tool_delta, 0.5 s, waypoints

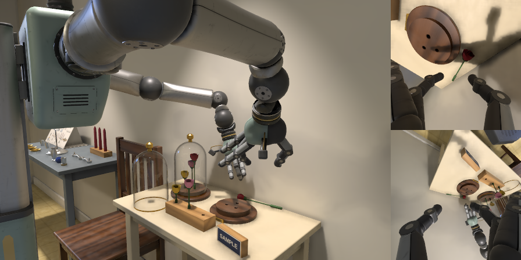R 168 188 695, 11 82 56, -98 0 19, 55, tips 0 -37 145, 23 101 131, 0 36 147, -23 101 131. L 174 350 1077, 26 93 -26, 22 20 95, 47, tips 0 33 145, 23 -102 130, 0 -32 146, -23 -102 130. Base. Camera 465, 0 15 99, 100 1 0

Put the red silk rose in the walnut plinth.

R500500500500500500499t500499500i500502498m500500500r500502498 L514514530500500500499t500499500i500500500m500501500r500500500 B500500500
